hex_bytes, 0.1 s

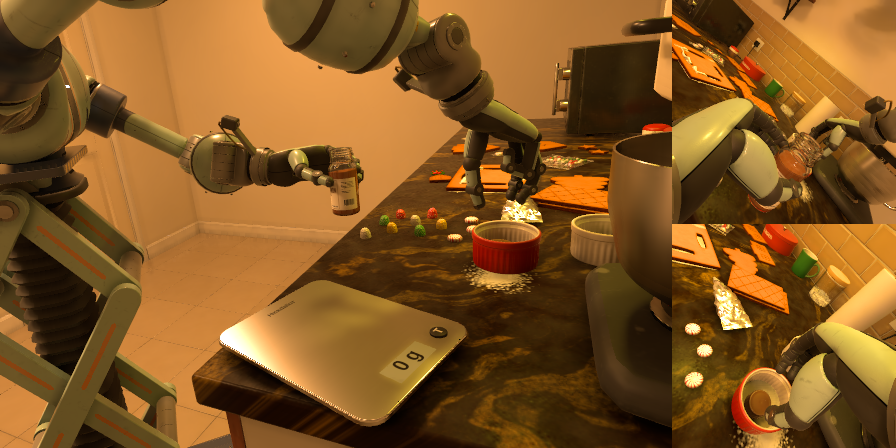R 204 183 587, 0 100 0, 95 0 30, 42, tips 16 18 124, 24 73 125, 5 76 125, -10 42 57. L -4 158 677, 58 20 -79, -81 7 -58, 35, tips 15 -19 124, 21 -70 125, 4 -69 125, -12 -65 121. Camera 281, -3 33 94, 100 9 0

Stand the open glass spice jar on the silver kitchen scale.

87C76A7548038068328E98008008008097F28008077EE8008007F6818800800800800800800CA0800800800800800800800800800800800800
